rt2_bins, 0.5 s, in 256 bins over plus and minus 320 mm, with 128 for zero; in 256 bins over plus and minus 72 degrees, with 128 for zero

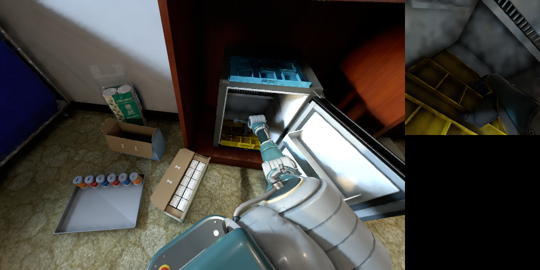R 485 -608 192, -3 1 -100, 76 -65 -3, 48, tips 15 16 124, 21 78 125, 4 79 126, -12 79 122, -27 75 109. Base. Head -32 52. Camera 116 -44 938, 52 -32 -79, -53 -85 0

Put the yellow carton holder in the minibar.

0 128 128 124 128 128 128 167 128 124 130 128 130 129 128 129 129 128 129 128 128 128 128 128 128 128 128 128
